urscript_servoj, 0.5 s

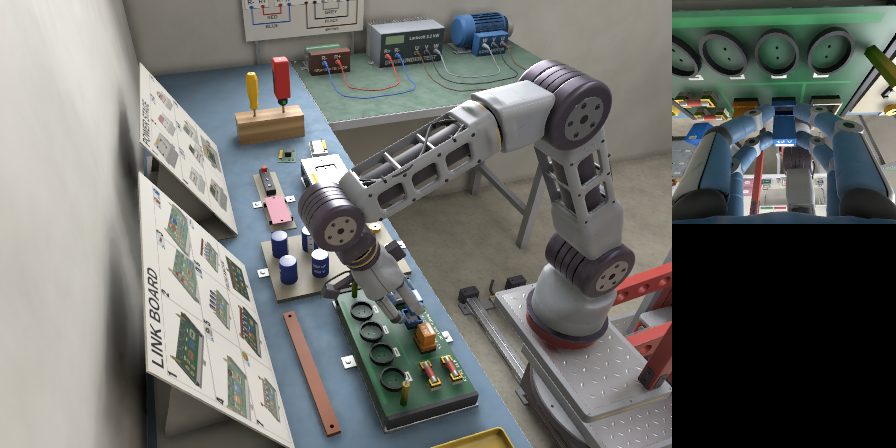R joints -6 23 88 3 99 95, 754 56 76, -51 0 -86, 1 -100 0, 21, tips 18 -18 147, 18 19 147, -18 20 147, -18 -20 147. Torso joints 148. Base. Camera 1037 592 715, -23 -75 -62, -96 29 0
servoj([-0.0990, 0.4097, 1.5333, 0.0489, 1.7346, 1.6591])
rq_move(213)
set_thumb([0.018, -0.018, 0.147])
set_index([0.018, 0.019, 0.147])
set_middle([-0.018, 0.020, 0.147])
set_ring([-0.018, -0.020, 0.147])
set_torso([0.148])
set_base([0.000, 0.000, 0.0000])

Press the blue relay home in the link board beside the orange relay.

servoj([-0.0987, 0.4084, 1.5397, 0.0494, 1.7239, 1.6585])
set_thumb([0.018, -0.019, 0.147])
set_index([0.018, 0.019, 0.146])
set_middle([-0.018, 0.011, 0.145])
set_ring([-0.018, -0.010, 0.144])
